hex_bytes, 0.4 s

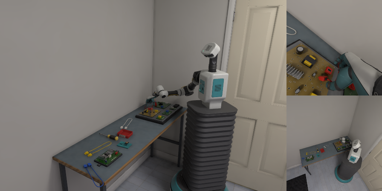R 83 803 2101, 1 100 2, -85 0 52, 44, tips 15 7 125, 15 87 126, 7 43 74, -10 41 66, -22 39 59. Base. Camera 888, 0 31 95, 100 -1 0

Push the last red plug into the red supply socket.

80B78F75D8008008008C9800800800800800800800800800800800800800800800800800800
